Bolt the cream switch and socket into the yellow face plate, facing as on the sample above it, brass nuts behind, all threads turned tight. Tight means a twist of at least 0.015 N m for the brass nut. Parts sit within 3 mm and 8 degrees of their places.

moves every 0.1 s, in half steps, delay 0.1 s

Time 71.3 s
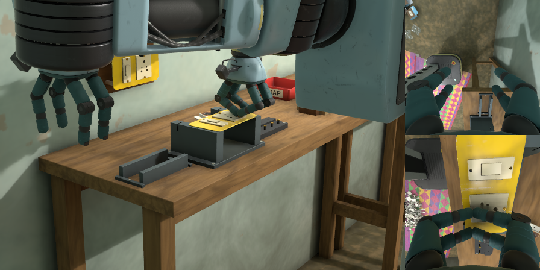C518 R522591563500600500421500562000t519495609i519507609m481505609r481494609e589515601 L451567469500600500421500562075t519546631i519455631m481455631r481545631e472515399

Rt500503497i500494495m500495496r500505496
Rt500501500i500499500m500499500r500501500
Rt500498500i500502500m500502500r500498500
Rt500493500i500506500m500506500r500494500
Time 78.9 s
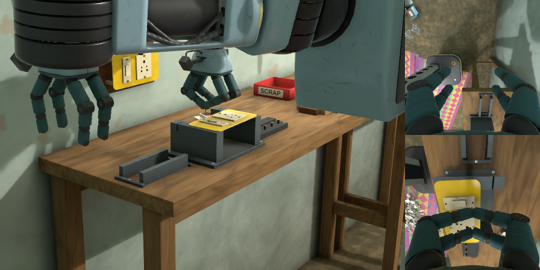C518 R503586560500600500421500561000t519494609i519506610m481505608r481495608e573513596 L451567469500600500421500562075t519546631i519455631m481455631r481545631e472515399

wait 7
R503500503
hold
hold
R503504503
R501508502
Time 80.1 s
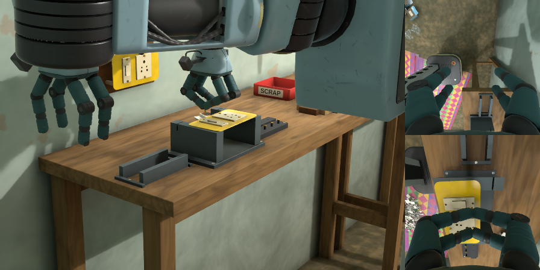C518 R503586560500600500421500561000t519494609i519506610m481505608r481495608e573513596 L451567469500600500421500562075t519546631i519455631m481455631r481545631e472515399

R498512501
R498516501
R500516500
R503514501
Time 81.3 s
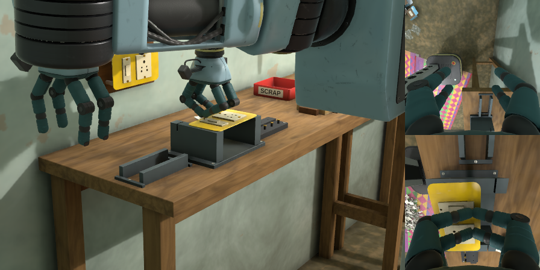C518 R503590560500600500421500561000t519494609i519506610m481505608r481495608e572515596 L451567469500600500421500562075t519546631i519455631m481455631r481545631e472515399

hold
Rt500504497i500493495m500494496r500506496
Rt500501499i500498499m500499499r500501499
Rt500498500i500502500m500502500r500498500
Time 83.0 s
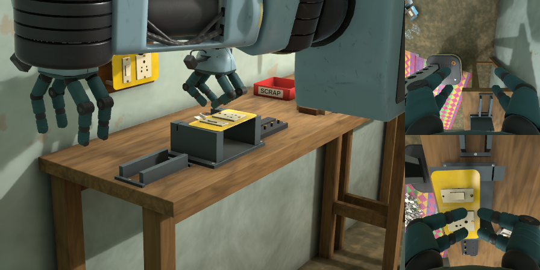C518 R510585569500600500421500561013t519485609i519515609m481515609r481485609e583513600 L451567469500600500421500562075t519546631i519455631m481455631r481545631e472515399

R599514627e593498514
R590546616e573510507
R573576592e540518502
R551590563
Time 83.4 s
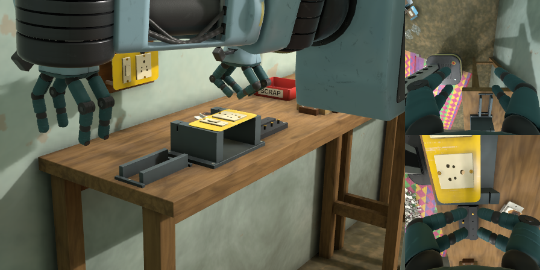C518 R523588586499600499421500562013t519485609i519515609m481515609r481485609e600515602 L451567469500600500421500562075t519546631i519455631m481455631r481545631e472515398

R532582538
R517554519
hold
hold
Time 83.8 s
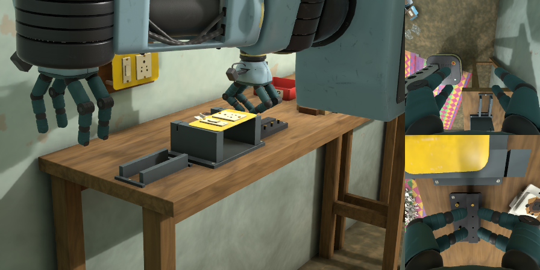C518 R528600592500600499421500562013t519485609i519515609m481515609r481485609e602519602 L451567469500600500421500562075t519546631i519455631m481455631r481545631e472515398

hold
hold
hold
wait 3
R501512502
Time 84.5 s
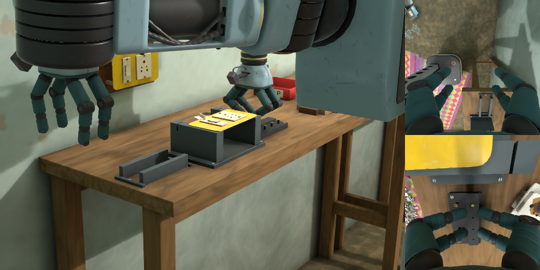C518 R528600592500600500421500562013t519485609i519515609m481515609r481485609e602519602 L451567469500600500421500562075t519546631i519455631m481455631r481545631e472515399

R501522502500498500500
R501528502
R501524502
R501516502
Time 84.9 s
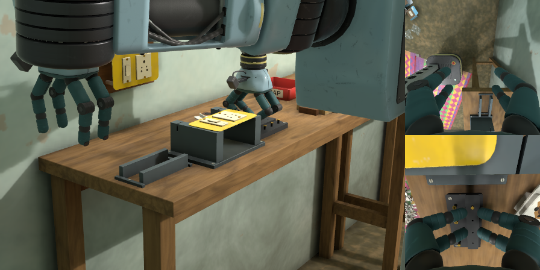C518 R528604593500600500421500561013t519485609i519515609m481515609r481485609e601520602 L451567469500600500421500562075t519546631i519455631m481455631r481545631e472515399

hold
hold
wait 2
Rt500505500i500495500m500495500r500505500
hold
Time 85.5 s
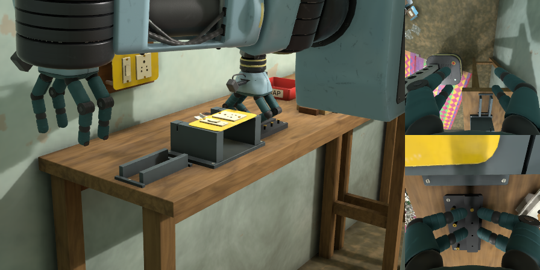C518 R528605593500600500421500561013t519485609i519515609m481515609r481485609e601520602 L451567469500600500421500562075t519546631i519455631m481455631r481545631e472515399

Rt500505500
Rt500505500i500495500m500495500r500505500
Rt500505500i500495500m500495500r500505500
Rt500505500i500495500m500495500r500505500
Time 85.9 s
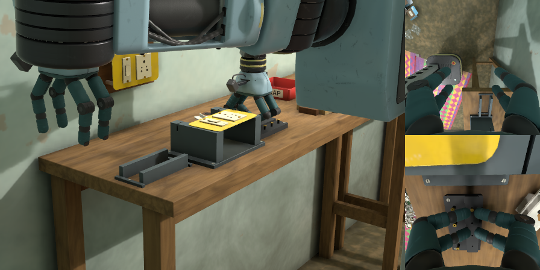C518 R528605593500600500421500561000t519493609i519508609m481508609r481491609e601520602 L451567469500600500421500562075t519546631i519455631m481455631r481545631e472515399

Rt500502500i500498500m500497500r500503500
Rt500502498i500497498m500498498r500502498
Rt500503497i500495497m500496497r500504497
Rt500504497i500495496
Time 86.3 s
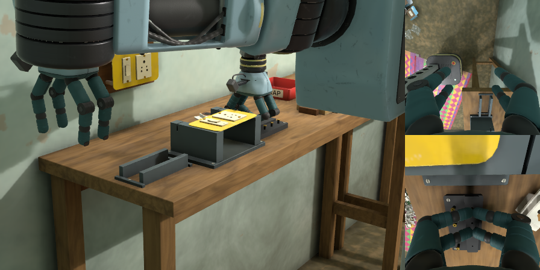C518 R528604593500600500421500561000t519494609i519507609m481507609r481493609e601520602 L451567469500600500421500562075t519546631i519455631m481455631r481545631e472515399

Ri500494496m500495497r500505497
hold
R503498501t500505497i500493495m500494496r500506496
R503488501
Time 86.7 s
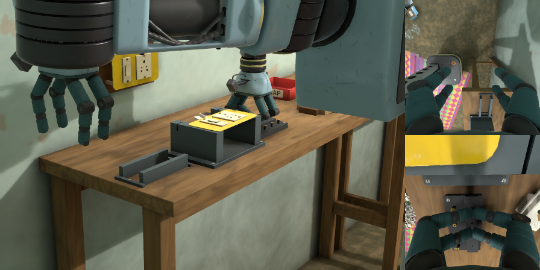C518 R528605593500600500421500561000t519494609i519507609m481506608r481494608e601520602 L451567469500600500421500562075t519546631i519455631m481455631r481545631e472515399

R503476501t500505496i500492494m500493495r500507495
R503462501t500506496i500491494
R498440495
R489414485t500507495i500490493m500492494r500508494
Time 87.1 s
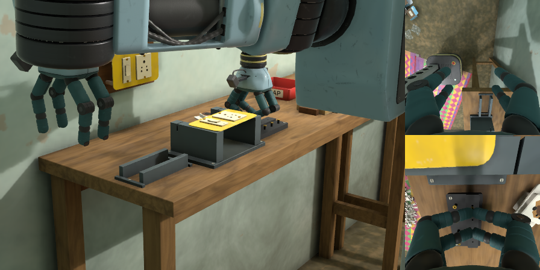C518 R528599592500600500421500561000t519494609i519507609m481506608r481494608e602518602 L451567469500600500421500562075t519546631i519455631m481455631r481545631e472515399

R479408457
R470422421
R465448389e415468496
R464472367500500500500e393470490
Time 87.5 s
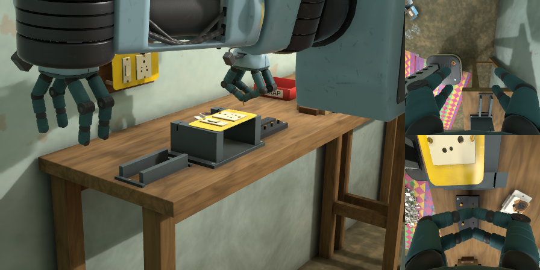C518 R524586584500600500421500561000t519495609i519507610m481505608r481495608e599514601 L451567469500600500421500562075t519546631i519455631m481455631r481545631e472515399

R464490358e380478485
R465500360
R467508379
R469514409
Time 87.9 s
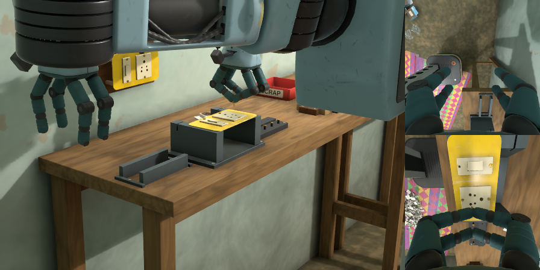C518 R517584562500600501421500561000t519495609i519507610m481505608r481495608e584512600 L451567469500600500421500562075t519546631i519455631m481455631r481545631e471515399

R476516441
hold
hold
hold
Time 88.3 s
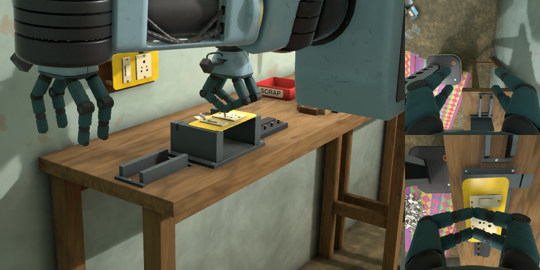C518 R513586552500600500421500561000t519495609i519507610m481505608r481495608e577513598 L451567469500600500421500562075t519546631i519455631m481455631r481545631e471514399

hold
Ri500489491
hold
hold
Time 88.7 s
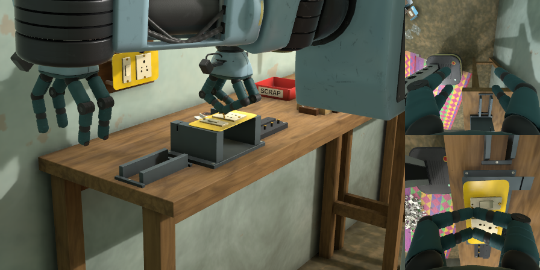C518 R513586552500600500421500561000t519495609i519507610m481505608r481495608e577513598 L451567469500600500421500562075t519546631i519455631m481455631r481545631e472515399

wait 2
R503504501
R501508502
R501514502
R502516504
R503516503
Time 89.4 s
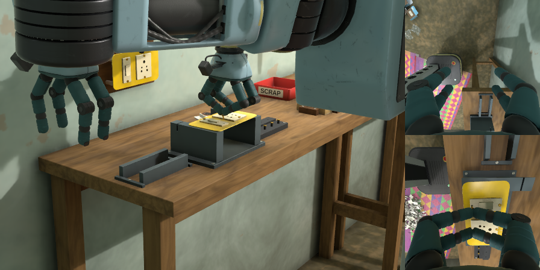C518 R513587552500600500421500561000t519495609i519507610m481505608r481495608e577513598 L451567469500600500421500562075t519546631i519455631m481455631r481545631e472515399

R503514503
R503512503
R503510501
R504510500
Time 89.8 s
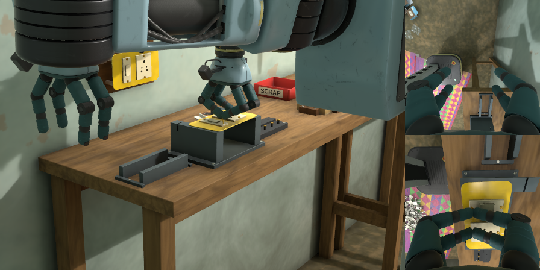C518 R513589552500600500421500561000t519495609i519507610m481505608r481495608e577514598 L451567469500600500421500562075t519546631i519455631m481455631r481545631e472515399

R504510500
R505510502
hold
hold
